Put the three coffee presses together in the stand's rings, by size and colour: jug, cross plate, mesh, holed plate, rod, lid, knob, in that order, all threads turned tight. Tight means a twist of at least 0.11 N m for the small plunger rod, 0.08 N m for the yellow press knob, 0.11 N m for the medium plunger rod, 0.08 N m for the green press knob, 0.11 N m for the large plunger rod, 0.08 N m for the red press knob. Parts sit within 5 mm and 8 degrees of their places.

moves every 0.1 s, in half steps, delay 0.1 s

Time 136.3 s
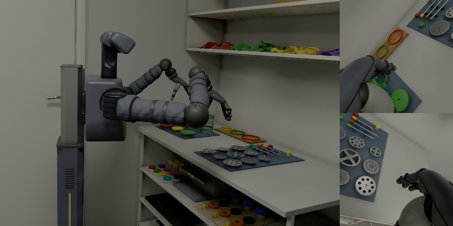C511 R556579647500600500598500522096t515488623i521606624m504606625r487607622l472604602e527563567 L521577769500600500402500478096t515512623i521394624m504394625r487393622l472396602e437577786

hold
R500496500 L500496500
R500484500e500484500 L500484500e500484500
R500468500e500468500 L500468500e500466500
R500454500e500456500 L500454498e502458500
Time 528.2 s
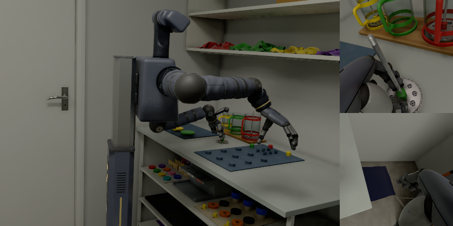C511 R600583558500600500596500471096t515488623i521606624m504606625r487607622l472604602e517531510 L586635778536593495486500401030t515476624i523431626m506431625r490460566l479461559e489612736

hold
hold
Lt500496500i500504500m501502500
Lt500489500i500511500m501511500
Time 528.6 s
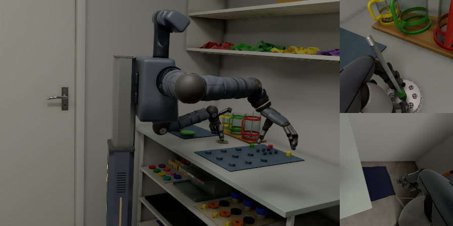C511 R600582558500600500596500471096t515488623i521606624m504606625r487607622l472604602e517531510 L586635777535594499497500400030t515476624i523431626m506431625r490460566l478461559e493613733

Lt501494499i500503499m500502500
Lt500498500i500503500m500501500
Lt500496500i500504500m500505500
Lt501490498i499507499m500507499r500500499l501499499
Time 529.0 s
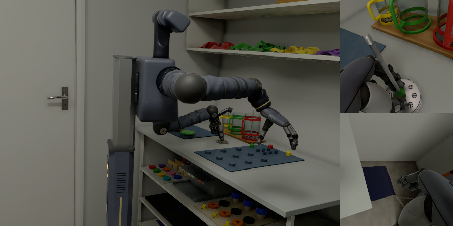C511 R600583558500600500596500471096t515488623i521606624m504606625r487607622l472604602e517531510 L586635777535594499497500400018t515469624i524437625m506435625r490460566l478461560e493613733

Lt502480493i498511496m499511496r500500497l501499497
Lt503474488i498513494m499510494
Lt503477490m499509495r500500497
L498504500t503482494i498512497m500508497r500500497l500500498
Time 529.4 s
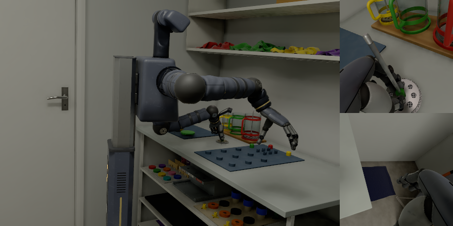C511 R600583558500600500596500471096t515488623i521606624m504606625r487607622l472604602e517531510 L586635777535594499497500400009t514464623i523440625m506441624r490460564l479460557e493613733

L498508500500504500500t504485495i498511497l500500498
L499508502500530500500r500500497l500500498
L501508504499562502500t504481493i498512495r500500497l500499498
L501506506500578502500t503480492m499508497l500499498
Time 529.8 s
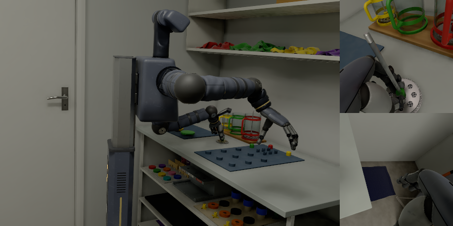C511 R600583558500600500596500471096t515488623i521606624m504606625r487607622l472604602e517531510 L586635777535594496487501401009t515465624i524440626m507442624r490460561l479460555e490613735

L501506504500582500500t502477491i497514494m499509496r500499497l500499498
L503506503500582500500i497514495l500499498
L502506501498582500500
L502506501498580500500r500499499l500499499
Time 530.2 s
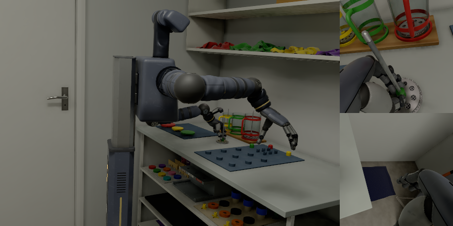C511 R600582558500600500596500471096t515488623i521606624m504606625r487607622l472604602e517531510 L587636777526594478434501425008t516464624i523441625m506443624r490459557l478459552e480603751

L503506503500580500500
L503506503500580500500
L503504503500580500500t501479492m500508497r499499499
L504504501500582500500
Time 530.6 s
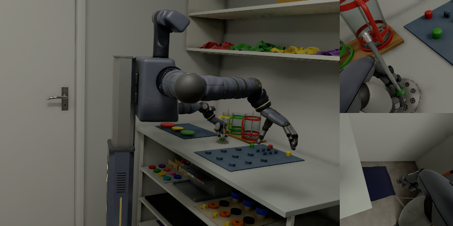C511 R600582558500600500596500471096t515488623i521606624m504606625r487607622l472604602e517531510 L587636777509594467403501475008t516464624i523440626m506442624r490458556l478458551e483591764

L504506499500582500500t500481493i498514495
L504506499500582500500
L503506497502578501500t500482493i498513495m500507497
L501504498500552500500t500483494
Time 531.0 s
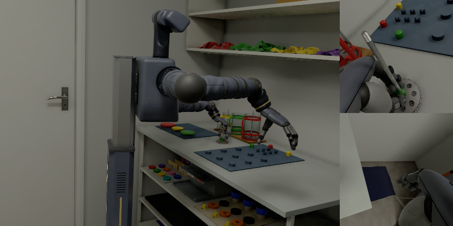C511 R600582558500600500596500471096t515488623i521606624m504606625r487607622l472604602e517531510 L587636778489594468406501534008t516464624i524440626m506442624r490457556l478458551e503586766

Li498512496m500506498
L496504499500504500500t501484494
Li498511496
L498504500t501485495m499505498
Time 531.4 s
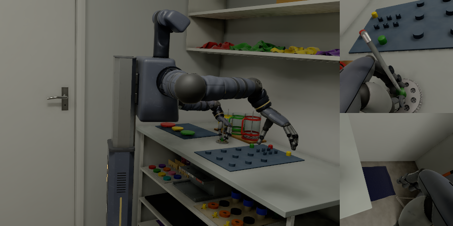C511 R600583558500600500596500471096t515488623i521606624m504606625r487607622l472604602e517531510 L587636777483594471416501555008t514464624i524441626m506442624r490457556l478458551e513582765

Lt501486495
Lt501489496i498509497m500504498
L499502502t501496499i499503499m500501500
L499498502t500501500i500499500m501499500
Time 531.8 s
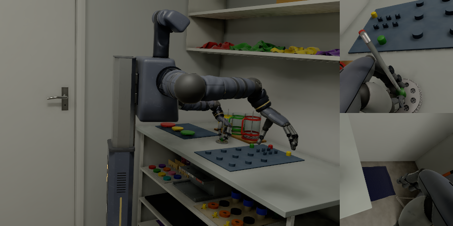C511 R600583558500600500596500471096t515488623i521606624m504606625r487607622l472604602e517531510 L587636777482594471416501555008t514465624i524441626m506442624r490457556l478458551e513582765

Lt500502500i500498500m500498500
L500498500500496500500t500503500i500497500m500496500
L498498499500466502500t500504500i500496500m500495500
L496498499500428500500t501508500i500492499m500491500r500502503l500500502
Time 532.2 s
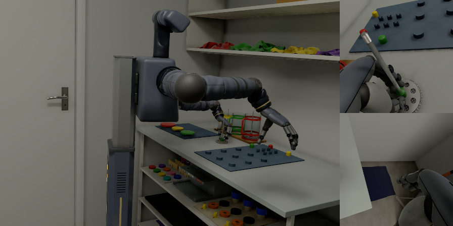C511 R600583558500600500596500471096t515488623i521606624m504606625r487607622l472604602e517531510 L587635778483594471414501551014t514468624i524438626m506439625r490457556l478458551e512582765

L491498498500410498500t501508501i500494500m500493501r500502506l501502505
L491498498500406498500t501505501m500495501r500502506l501503505e387530498
L494498493498408499500r500500503l501502505e412538478
L498498492498410499500t500501500m500499500r500500502l500500503e437548461
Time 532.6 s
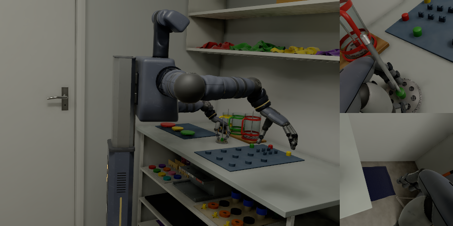C511 R600582558500600500596500471096t515488623i521606624m504606625r487607622l472604602e517531510 L586635777505594467401500487029t515475625i524431626m506432625r490460562l479460556e488589766

L499500494498410500500r500500502l500500502e461554450
L497500495498408500500l500500502
L495500497500406500500r500500502
L497502497500406500500r500500502
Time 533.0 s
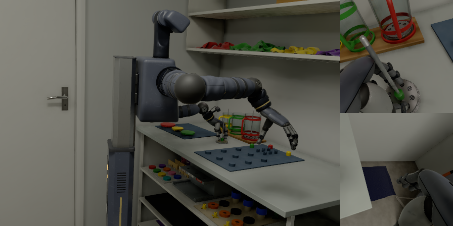C511 R600582558500600500596500471096t515488623i521606624m504606625r487607622l472604602e517532510 L586635776525594476431501428030t515476624i524431626m506431625r490460564l478461559e479601755

L501502494498404500500r500500502
L502502491499408502500
L503500493500438502500
L501500496500474502500
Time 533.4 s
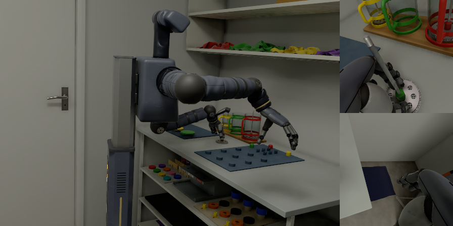C511 R600583558500600500596500471096t515488623i521606624m504606625r487607622l472604602e517532510 L586635776536593497491500400030t515476624i524431626m506431625r490460566l478461559e489613736

hold
hold
Lt500497500i499504500m500503500
Lt500489500i499507500m500511500
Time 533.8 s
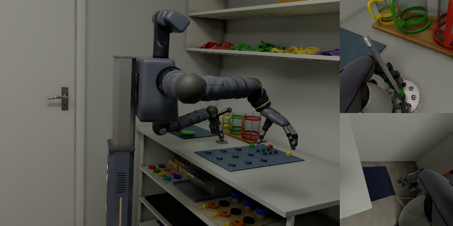C511 R600582558500600500596500471096t515488623i521606624m504606625r487607622l472604602e517532510 L586635776535594499496500400030t515476624i524431626m506431625r490460566l478461559e492613733

Lt500489500
Lt500495500i500507500m500505500
Lt500498500m500501500
Lt501493497i500504498m500504498r500500499l501500499
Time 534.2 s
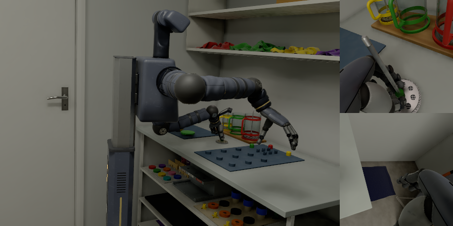C511 R600583558500600500596500471096t515488623i521606624m504606625r487607622l472604602e517532510 L586635776535594499496500400013t515467625i523439626m506440626r490460566l478461559e493613733

Lt501488496i499505497m499506497r500500497l501500497
Lt501490497i499504498
L500500500t501489496i499505498m500506497r500500497
L500504500t502485495i499506498m500508497r500500497l501500498
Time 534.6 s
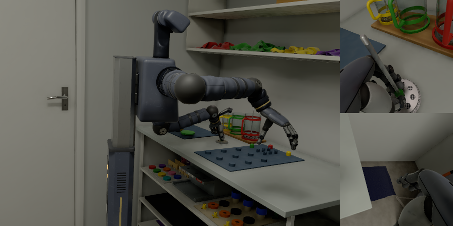C511 R600583558500600500596500471096t515488623i521606624m504606625r487607622l472604602e517532510 L586635776535594499496500400010t515465624i523441625m506441625r490460563l479461557e493613733

L500508500500502500500t502483493i499507497m500509496l501499498
L500508502500526500500t502482493r500500497l500500498
L499508504500558500500t502479492i499509497m499511495r500499497l500500498
L499506506500576500500t502477491i498510497m499512495l500500498
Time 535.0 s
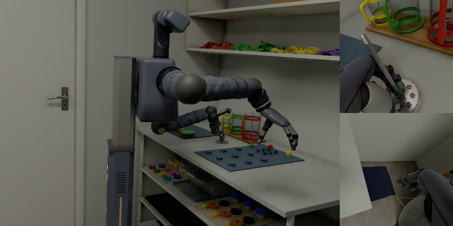C511 R600583558500600500596500471096t515488623i521606624m504606625r487607622l472604602e517532510 L587636776535594495483501402009t515465623i524442624m506441624r490460560l479460555e491613734

L501506506499582502500t502475490m499513495r500499497l500499498
L501506506499582502500l500499498
L503508503500582500500m500513494r500499498
L503508503500582500500m500512494l500499499
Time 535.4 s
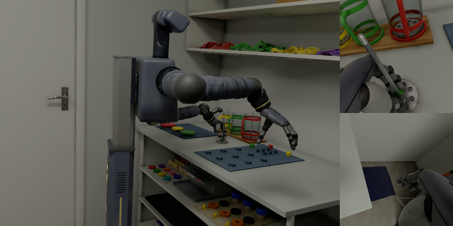C511 R600582558500600500596500471096t515488623i521606624m504606625r487607622l472604602e517532510 L587636776525594477430501429008t515465624i523442624m506441625r490459557l478459552e480604751

L503508503499580502500t501477490r500498499l500499499
L503506503498580500500t501478491i499509497m499512495
L505506503500580500500
L505506503500580500500
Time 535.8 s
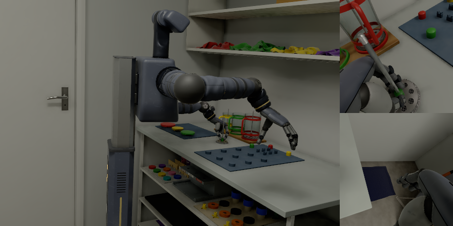C511 R600582558500600500596500471096t515488623i521606624m504606625r487607622l472604602e517532510 L587636776507594467402501481008t516464624i524442625m506441625r490457556l478458551e482592764

L504506501500582500500t501479492i498507497m500511495
L506508501500582500500t501480492
L506508499500580502500t500481492
L503506497500554502500
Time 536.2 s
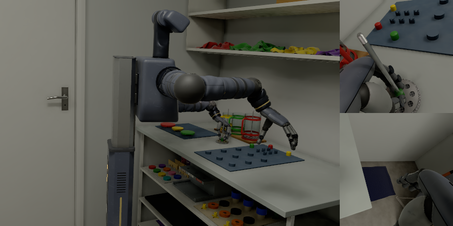C511 R600582558500600500596500471096t515488623i521606624m504606625r487607622l472604602e517532510 L587636777488594469408501540008t516465624i523442625m507441624r490457556l478458551e501586766

L500504498500522500500t500479491
L498504500500506500500t500476491i498509497m499512495
Lt501476490
Lt501476490i498510496m499513494
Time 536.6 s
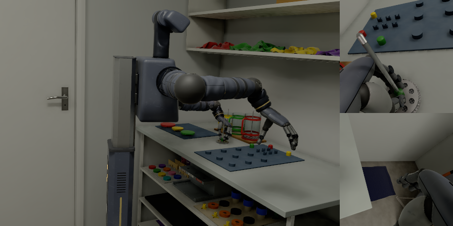C511 R600582558500600500596500471096t515488623i521606624m504606625r487607622l472604602e517532510 L587636777483594472416501555008t515464623i523442625m506441625r490457556l478458551e512582765

Lt500480492i499509497m499511495
L500502500t500491497i500504499m500505498
L498500500t500501500i500499500m500499500
L498498500t500502500i499498500m500498500
L500498500500498502500t500503500i499497500m500497500
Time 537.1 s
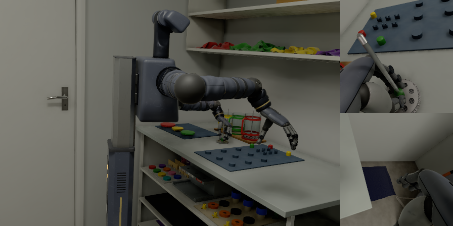C511 R600583558500600500596500471096t515488623i521606624m504606625r487607622l472604602e517532510 L587636777482594472416501555010t515466624i524440625m506440625r490457556l478458551e512582765

L498498500500468502500t500504500i500496500m500496500
L496498501500430500500t500509500i500491500m500491500r500501504l500501503
L494498501500412498500i501493500m500493500
L494498501500408498500r500502507l501502506
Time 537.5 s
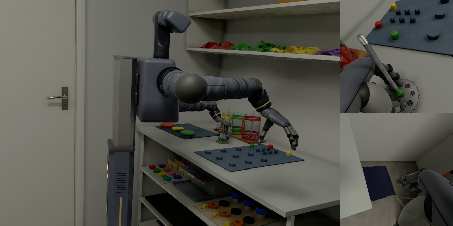C511 R600583558499600500596500471096t515488623i521606624m504606625r487607622l472604602e517532510 L587636777492594468403500524024t515472624i523434625m506433625r490458558l478459552e501586766

L497500497498408499500l500501503e411536480
L499500494498410499500t500501501r499499503l500500503e437548460
L497500495498408500500t500500501r500500502l500500502
L497500497500406500500r500500502e483560436
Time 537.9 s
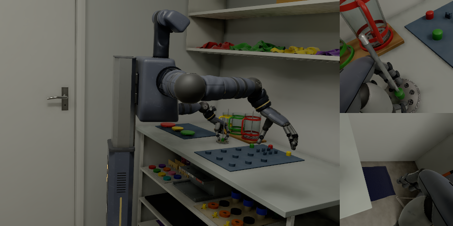C511 R600582558500600500596500471096t515488623i521606624m504606625r487607622l472604602e517531510 L587635776515594469410500457030t515476624i524431625m506431625r490459563l478460557e482594762

L497500497500406500500
L497500497498406500500m500500501l501500501
L499500496500406500500r500501501
L501502494500406500500
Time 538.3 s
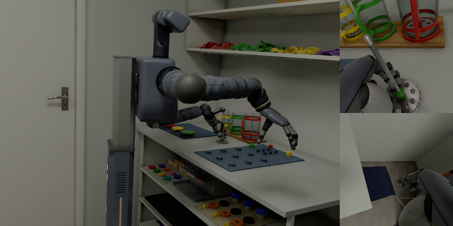C511 R600582558500600500596500471096t515488623i521606624m504606625r487607622l472604602e517532510 L587635777532594486458500409030t515475625i524431625m506431625r490459565l478460558e482607746

L503502493499432502500l500501501
L501502496499470502500
hold
L500502498
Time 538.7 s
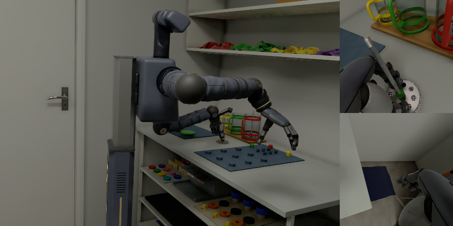C511 R600583558500600500596500471096t515488623i521606624m504606625r487607622l472604602e517532510 L587635776535593499497500400030t515475625i524431625m506431626r490460566l478461560e493613733

Lt500498500m500503500
Lt500489500i500509501m500511500
Lt500495499i500501500m500503499
Lt500499500i500501500m500502500
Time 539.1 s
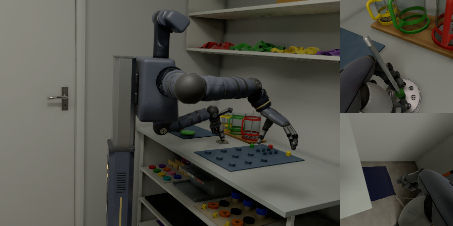C511 R600583558500600500596500471096t515488623i521606624m504606625r487607622l472604602e517532510 L587635776535594499497500400020t515470625i524435626m506437626r490460566l478461560e493613733

Lt500496500i500506500m500504500
Lt501491498i499508499m500506499r500500499l501500499
Lt500499500i500502500m500502500r500499500l501500500
Lt500498499i499503499m500502499
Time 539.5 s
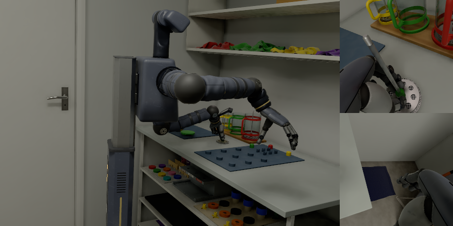C511 R600583558500600500596500471096t515488623i521606624m504606625r487607622l472604602e517532510 L587635776535594499496500400011t515466624i524440626m506440625r490460566l479461559e493613733

Lt501488496i499508498m500507497r500500499l500499499
Lt502480493i498512496m499511495r500500497l500500497
hold
L500504500t502481493r500500497l501500497
L500508500t503480493r500500497
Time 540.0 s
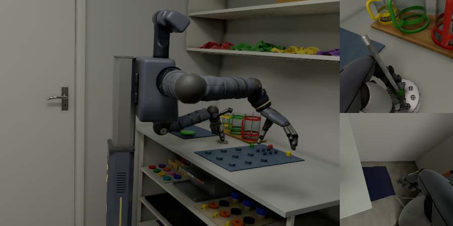C511 R600583558500600500596500471096t515488623i521606624m504606625r487607622l472604602e517532510 L587635776535594499496500400009t515465624i524442625m506442625r490460563l479461557e493613733

L499508502500524500500l501499498
L499508504500558502500t503478491i498510496m500510496r500500497l500500498
L499508506500576502500t503475490i498511496l500500498e440466576
L501508506500580500500r500500497l500500498
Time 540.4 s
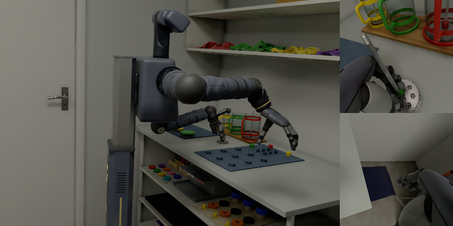C511 R600583558500600500596500471096t515488623i521606624m504606625r487607622l472604602e517532510 L587636776534594493477501403008t515465624i524442625m505442624r490460560l479460554e488612737

L501508504498582500500t502476490l500499498
L503508503499582502500t502477491r499499498
L505508503500580502500t502479491i498510496
L503508503500580500500t502480492l500499499
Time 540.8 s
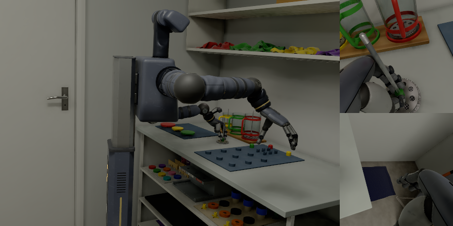C511 R600582558500600500596500471096t515488623i521606624m504606625r487607622l472604602e517531510 L587636776523594475425501433008t515464624i524442625m506441625r490460558l479460552e479600755

L503506503498580500500t502481493i498509497m500509496r500499499e536460539
L505506503498580500500l500499499
L506506501500582500500r500498499
L506506499500582500500t502482493
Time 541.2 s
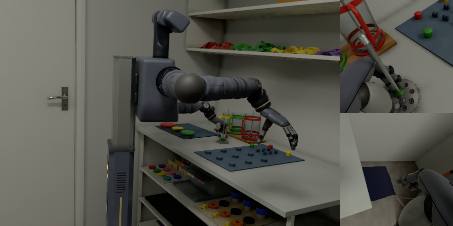C511 R600583558500600500596500471096t515488623i521606624m504606625r487607622l472604602e517532510 L587636777505594466401500486008t515465624i524442625m506441625r490458557l478459551e486591765

L506508499500582500500
L505508497500582500500
L503506497500558500500t501481493
L501506498500526500500
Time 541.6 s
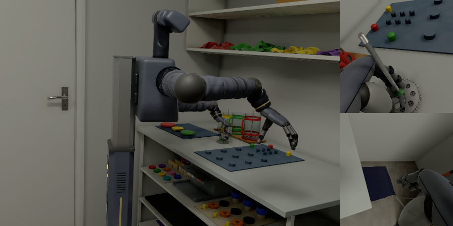C511 R600582558500600500596500471096t515488623i521606624m504606625r487607622l472604602e517532510 L588636777485594470411501545008t516465624i524442625m506441625r490457556l478458551e508584765

L498504499
hold
hold
L500502500t500490497i499505498m500505498
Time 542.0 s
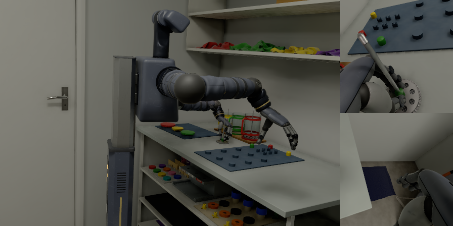C511 R600582558500600500596500471096t515488623i521606624m504606625r487607622l472604602e517532510 L588636777483594472417501555008t516464623i524442625m506441625r490457556l478458551e513582764

L498500500t500501500i500501500m500501500
L498498500t500502500i500499500m500499500
L498498500500494502500t500503500i500497500m500497500
L498498500500460500500t500503500i500496500m500495500
L496498501500426500500t500508500i500491500m500491500r500501502l500501501
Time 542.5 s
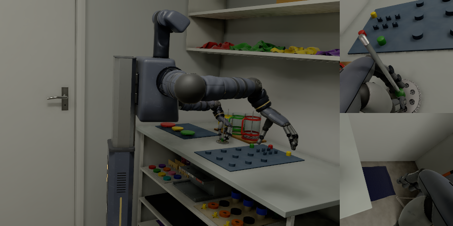C511 R600583558500600500596500471096t515488623i521606624m504606625r487607622l472604602e517532510 L588636777482594472416500554013t515467624i524440626m506440625r490457556l478458551e512582765

L494498501498410500500r500500504l501503503
L496498499498406499500r500501504l501502505
L497500495500408498500r500502506e412536478
L497500495500410498500t500501501r500502505l500500502e439548459
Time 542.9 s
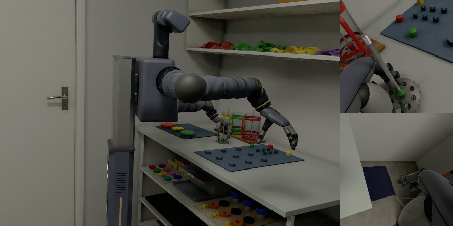C511 R600582558500600500596500471096t515488623i521606624m504606625r487607622l472604602e517532510 L587635777502594466400500494028t515474624i524431626m506431625r490458559l479461554e489589766

L499500496498408499500r500501504l500499503
L497500497498408500500e489562435
L497500497500406500500r500500502l500500503
L499500496500404500500
